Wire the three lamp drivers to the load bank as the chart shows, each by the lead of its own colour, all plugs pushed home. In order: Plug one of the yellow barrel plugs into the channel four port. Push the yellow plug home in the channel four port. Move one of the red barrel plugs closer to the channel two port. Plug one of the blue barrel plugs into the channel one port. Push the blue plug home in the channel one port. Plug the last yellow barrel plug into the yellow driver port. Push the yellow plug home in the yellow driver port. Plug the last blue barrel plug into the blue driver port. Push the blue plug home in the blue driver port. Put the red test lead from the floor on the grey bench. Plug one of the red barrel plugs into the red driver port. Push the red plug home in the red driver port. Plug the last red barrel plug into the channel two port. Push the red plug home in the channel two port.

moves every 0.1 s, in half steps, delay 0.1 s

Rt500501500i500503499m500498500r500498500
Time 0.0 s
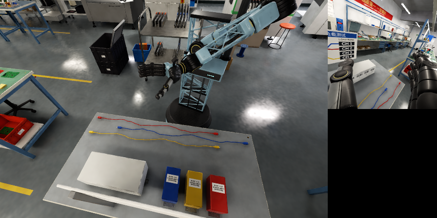C551 R479618388416507446446480582152t500408676i530590678m500590678r470590678e633554453

Rt500493496i500517492
Rt500508503m500482505r500482505
Rt500527509i500516491m500482505r500482505
Rt500527509i500516489m500482504r500482504
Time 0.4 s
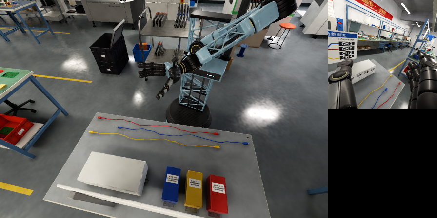C551 R479618388416507446446480582130t500420681i530609669m500574683r470574683e633554453

Rt500527507i500515489m500482503r500482503
Rt500528505i500515488m500482502r500482502
Rt500524503m500482502r500482502
Rt500519501m500482500r500482500
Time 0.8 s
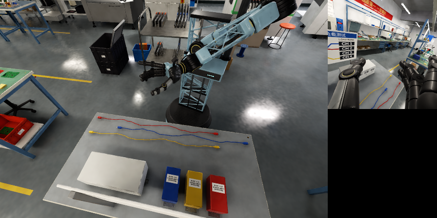C551 R479618388416507446446480582085t500447686i530624657m500555685r470555685e633554453

Rt500512500m500485500r500482500
Rt500510499m500489499r500482499
Rt500509499m500492499r500482498
Rt500508498m500494498r500483497
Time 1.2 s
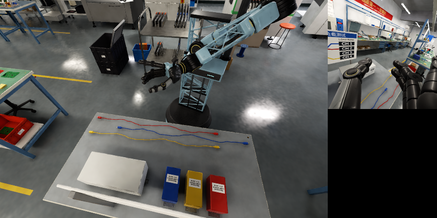C551 R479618388416507446446480582054t500461686i530626656m500538684r470530684e633554453

Rt500508497m500495498r500483496
Rt500508497m500496498r500483495 B502500499
Rt500510497m500495498r500484495 B511500490
Rt500511496m500495498r500484494 B526499475
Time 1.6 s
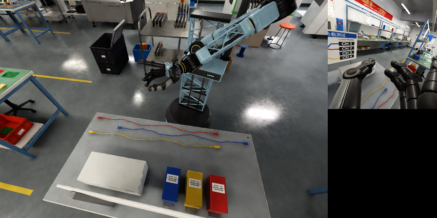C551 R478617388416507447447480582040t500469683i530626656m500533682r470512679e632554451

R494502498t500511495m500495497r500484493 B541498459
Rt500509494m500496497r500485492 B551498450
Rt500507496m500497498r500485492 B554498448
R499500502t500504497r500486491 B549498452
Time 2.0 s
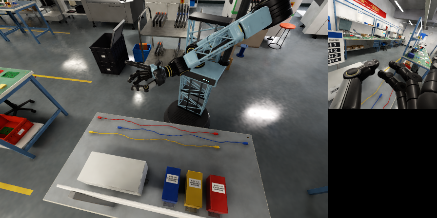C551 R447618385409507460459480589022t500482677i530626656m500527678r470491669e612554429

Rr500488492 B537499463
R500498503r500492493 B520499481
R507496503r500495494
R507498501r500497495
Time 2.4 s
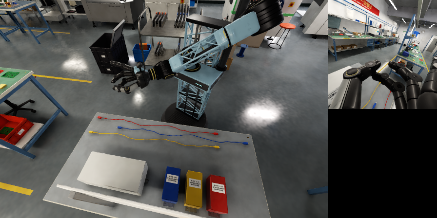C551 R437618385407507464463480591020t500483676i530626656m500527678r470481661e600554417

R503500500r500497495
Rr500497495
Rr500498495
Rr500498495
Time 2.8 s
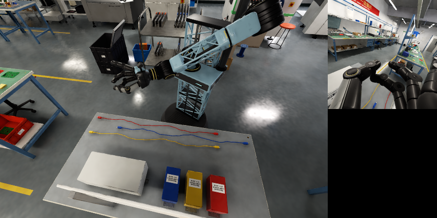C551 R437618385407507464463480591020t500484676i530626656m500527678r470478653e601554417

Rr500498495
Rr500498495
Rr500498495
Rr500499495
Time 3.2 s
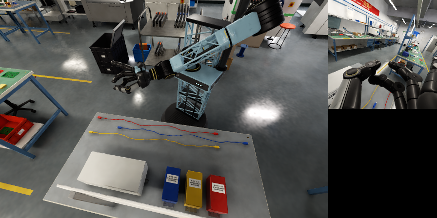C551 R437618385407507464463480591020t500484676i530626656m500527678r470475647e601554417

R496502499r500499495
R484506497r500499495
R471520492r500499495
R460540488500504497500r500499495
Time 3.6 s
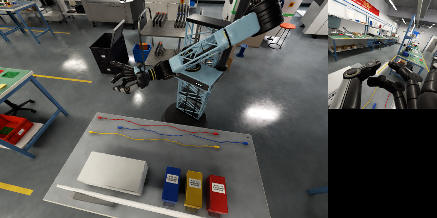C551 R434619384407507464464480591020t500484676i530626656m500527678r470474641e597555415

R456564485499510492500r500499495
R455584482497514487500r500499495e463560428
R457600483497518485500r500500495
R459608484497520482500r500500495
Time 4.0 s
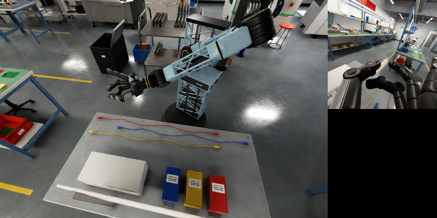C551 R424638380404514474472485595020t500483676i530626656m500527678r470473634e590566401

R463608483496524479500r500500495e474576437
R461608484495526475500r500500495e474578443
R465608482494526472500r500500495e472574449
R466604485494526469500r500500495e466564457
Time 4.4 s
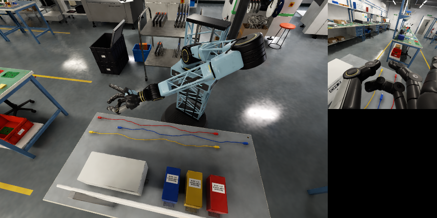C551 R417660377405529490487492599020t500483676i530626656m500527678r470473628e584582389

R464600487494526467500r500501495
R464600487494524467500r500501495
R462600487492524468500r500501495
R459604490492522468500r500501495
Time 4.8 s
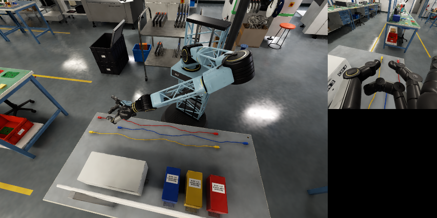C551 R411678376412547503502497600020t500483676i530626656m500527678r470474622e575594380

R458600492491518472500
R457586496494512479500
R463568498496508486500
R470546499
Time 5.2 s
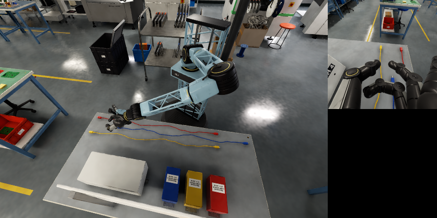C551 R402698374420560510513500599020t500483676i530626656m500527678r470475619e560602375

R480530502
R487516503
R494508501
hold
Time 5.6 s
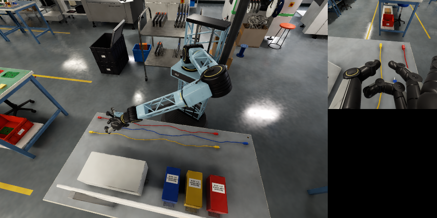C551 R400701375421560510512500599020t500483676i530626656m500527678r470475619e555604375

R497500500
hold
hold
hold
hold
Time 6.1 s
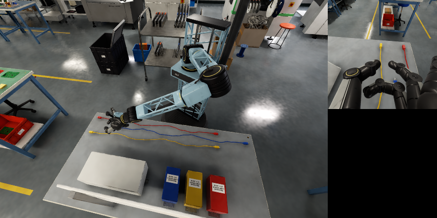C551 R399701375421560510512500599020t500483676i530626656m500527678r470475619e555604375

hold
R498502499
R494508498500498497500
R491514495500496497500
R488518496500496497500
R488522496500496497500
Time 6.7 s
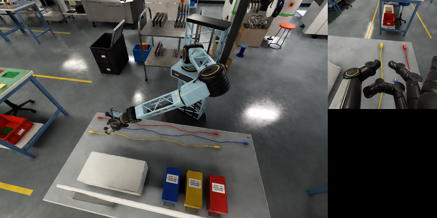C551 R398704374421561508511500599020t500483676i530626656m500527678r470475619e551602375

R484524495500494497500
R481526492497494497500
R476528491497494497500
R476528488497492497500
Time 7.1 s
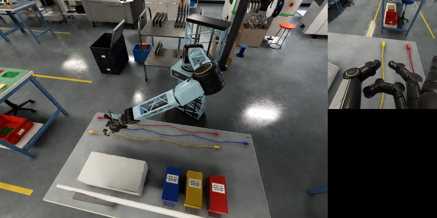C551 R394709372422562505507501600020t500483676i530626656m500527678r470475619e543600376

R475528490
R474524491497494497500e436476515
R472524490497494497500e427470520
R468518495497496500500e422464527
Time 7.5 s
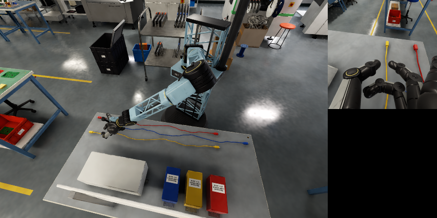C551 R389714370423564501503502600020t500483676i530626656m500527678r470475619e531597378

R468516495499496502500e423468528
R469510493e424466531
R466506498497498500500e424466533
R464502499497500500500e424468536
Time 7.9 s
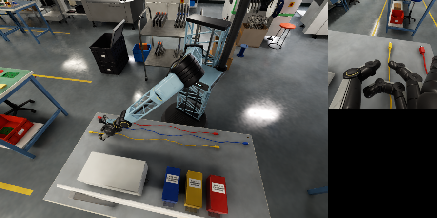C551 R383716369422563499501503600020t500483676i530626656m500527678r470475619e517592382

R466498501499502502500e428470537
R468494502500504503500e433470538
R468492508e436474538
R470488509500504500500e441476537
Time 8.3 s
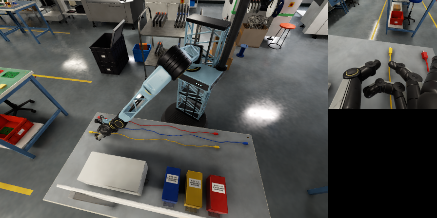C551 R376716369421561501503503600020t500483676i530626656m500527678r470475619e504587389

R471486510500506500500e447478537
R474488510503506500500e454480535
R476486511503504500500e458482533
R478486511501504498500e462484531
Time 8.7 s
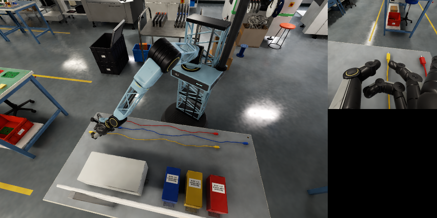C551 R371713371421561504507502600020t500483676i530626656m500527678r470475619e494583396

R481486510501506498500e467486528
R484488510e473488524
R487490510501504498500e478488521
R491490508e480490518
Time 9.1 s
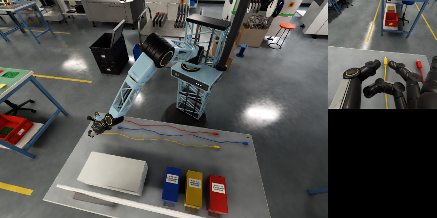C551 R367711373422562508510501599020t500483676i530626656m500527678r470475619e489580401

R493492505501502498500e486492514
R495496503501502498500e492496509
hold
hold
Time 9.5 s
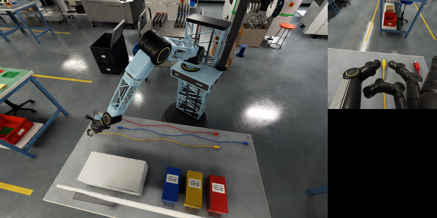C551 R365710374422563509512500599020t500483676i530626656m500527678r470475619e487579403

hold
R498502499502500504500
R494506501502500507500
R489520501501500508500
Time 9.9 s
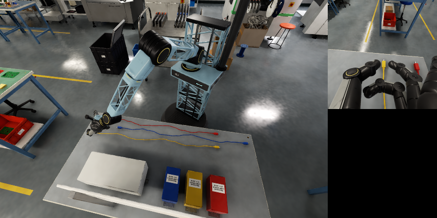C551 R365710374421561509512500599020t500483676i530626656m500527678r470475619e487581402

R481528505501502506500
R482532503500502497500
R486520501499500492500
R490510502498500493500
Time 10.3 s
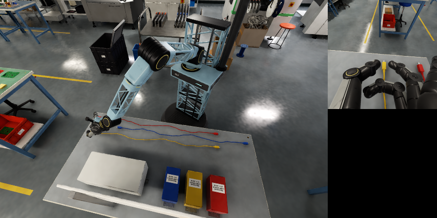C551 R362715375422562510513500599020t500483676i530626656m500527678r470475619e484585401

R496506502
R500506500
R500502500
hold
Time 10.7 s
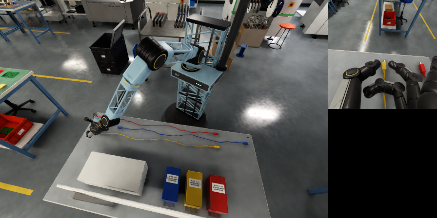C551 R361716375422562510513500599020t500483676i530626656m500527678r470475619e483586402

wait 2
R500502500
R499506502
R499510502
R497510503
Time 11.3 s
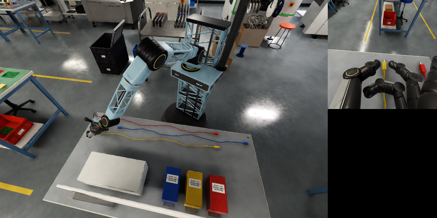C551 R361717375422562510513500599020t500483676i530626656m500527678r470475619e482587402

R496510502
R496510502500498500500
R497512503
R497512503
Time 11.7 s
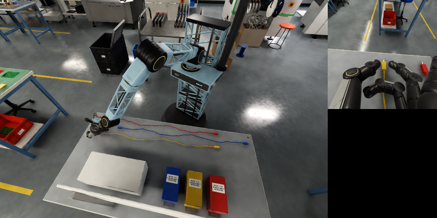C551 R360720375422562509512500599020t500483676i530626656m500527678r470475619e482588401

R497510503
R499510502
R500510500
R501510498
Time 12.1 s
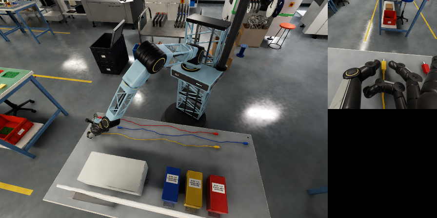C551 R360722376422562509512500599020t500483676i530626656m500527678r470475619e481590400

R500508500
R500508500
R500510500
R500512500
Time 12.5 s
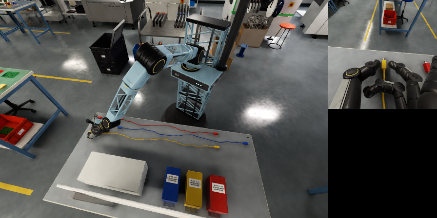C551 R360724375422562509512500599020t500483676i530626656m500527678r470475619e481592400

R500510503
R500510503
R500510500
R500500500
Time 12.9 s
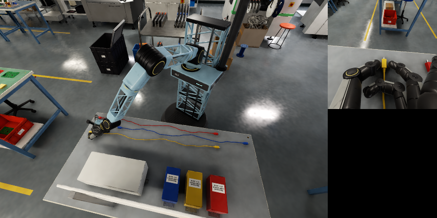C551 R360725376422562509512500599020t500484675i530626656m500527678r470475619e481593399

Rt500499501
Rt500498502
Rt500499501
Rt500499501
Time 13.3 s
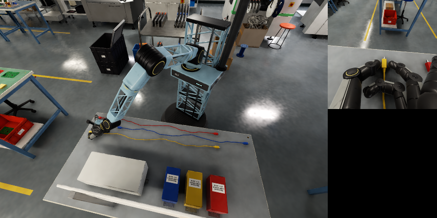C551 R360725376422562509512500599020t500483676i530626656m500527678r470475619e481593400

Rt500499500
Rm500494500
Rt500499499m500492499
Rm500492499
Rm500492499
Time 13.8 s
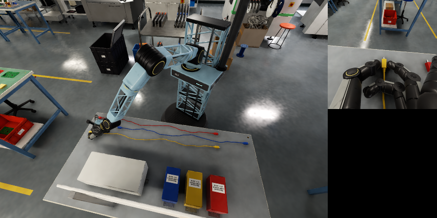C551 R360725376422562509512500599014t500483676i530626656m500520678r470475619e481593400

Rm500492499
Rm500492499
Rt500501500m500491498
Rt500503501
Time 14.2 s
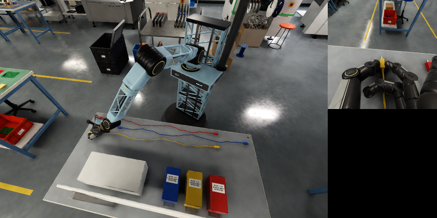C551 R360725376422562509512500599010t500481676i530626656m500515678r470475619e481593400

Rt500505501
Rt500506501m500493498
Rt500507499
Rt500508497
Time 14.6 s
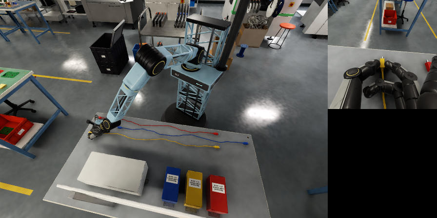C551 R360725375422562509512500599009t500483678i530626656m500516679r470475619e481592400

hold
hold
R500492500
R500482500
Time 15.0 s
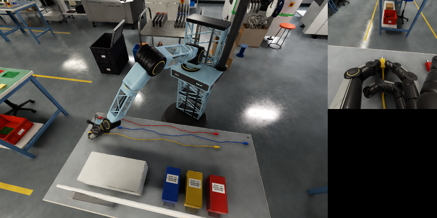C551 R360724375422562509512500599009t500484677i530626656m500516679r470475619e481592400

R503466500500494500500
R506458499502486501500
R511454496500480503500e540464492
R517460498500478503500e530462501
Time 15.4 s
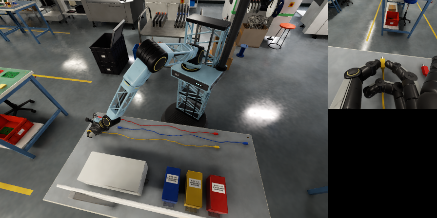C551 R361717375421562503504500600009t500484677i530626656m500516679r470475619e485586400

R521464496500476503500e503448528
R523466498500474503500e471436561
R525470495499470504500e455436577
R531474487499466504500e452440585
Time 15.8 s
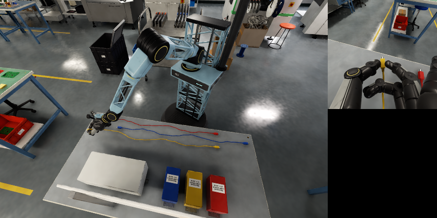C551 R367710374421559487483499599009t500484677i530626656m500516679r470475619e482575409

R535476485497464503500
R538480485497462503500
R541484484497460503500
R539490483499458502500
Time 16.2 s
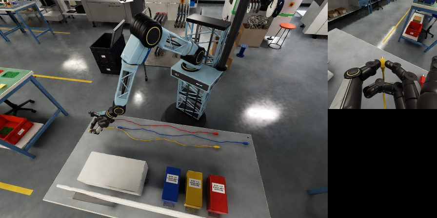C551 R375706370425557467459499591009t500484677i530626656m500517679r470475619e474566424

R539492483497458500500
R538496485498460499500
R537498483498460499500
R538500482498458499500
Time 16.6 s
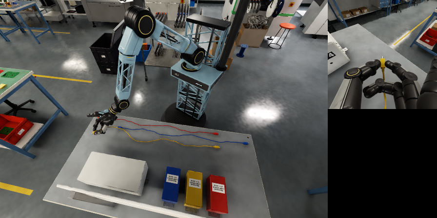C551 R382705367435557450439499579009t500484677i530626656m500517679r470475619e466563437

R538502482500458497500
R536502481501460496500
R537504476501460496500
R536508475503458497500
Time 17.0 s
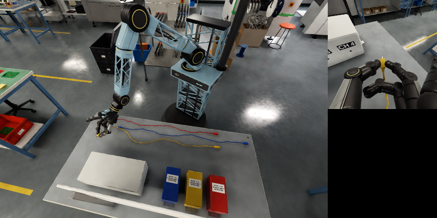C551 R391706362453559434418499557009t500484677i530626656m500517679r470475619e458563450

R537510473503458497500e453522567
R539512468504460495500
R542518462504460495500
R534522458505464497500
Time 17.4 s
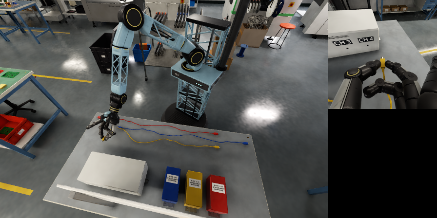C551 R400709355473562426406499533009t500484677i530626656m500517679r470475619e450568461

R527526457504470498500
R517522457501480498500
R508522465501490498500
R502516476
